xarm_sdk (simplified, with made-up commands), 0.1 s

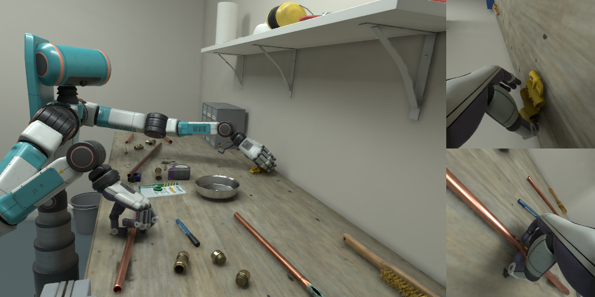R 287 -524 -2, -2 -21 -98, 99 -14 1, 12, tips 17 26 104, 17 70 105, 6 36 87, -9 31 78, -18 32 71. L 820 -83 29, 73 10 -68, -14 99 0, 85, tips 15 2 122, 21 -97 121, 4 -98 123, -12 -98 120, -28 -97 101. Camera 276 -1225 389, 29 93 -23, 96 -29 7
right.set_servo_cartesian([287.4, -523.9, -1.7, 179.6, 12.0, 82.0])
right.set_gripper_position(109)
right.move_thumb(17.2, 26.0, 103.9)
right.move_index(17.4, 69.6, 105.1)
right.move_middle(6.5, 36.2, 87.0)
right.move_ring(-8.7, 31.4, 78.5)
right.move_little(-18.4, 31.8, 70.6)
left.set_servo_cartesian([819.7, -83.3, 28.5, -179.7, 47.2, -171.7])
left.set_gripper_position(772)
left.move_thumb(15.2, 2.1, 122.0)
left.move_index(21.1, -97.2, 121.0)
left.move_middle(4.1, -97.8, 122.9)
left.move_ring(-12.4, -98.3, 119.6)
left.move_little(-28.4, -96.9, 100.9)

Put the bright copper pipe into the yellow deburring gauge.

right.set_servo_cartesian([287.5, -523.6, -2.3, 179.8, 12.0, 82.1])
right.set_gripper_position(96)
right.move_thumb(17.2, 28.0, 103.9)
right.move_index(17.4, 67.6, 105.1)
right.move_middle(6.4, 36.0, 86.3)
right.move_ring(-8.7, 30.6, 78.0)
right.move_little(-18.1, 32.1, 71.1)
left.set_servo_cartesian([819.9, -83.0, 28.5, -179.7, 47.1, -171.6])
left.set_gripper_position(769)
left.move_thumb(15.1, 2.1, 122.1)
left.move_index(21.2, -96.5, 121.3)
left.move_middle(4.0, -98.0, 122.9)
left.move_ring(-12.5, -98.3, 119.6)
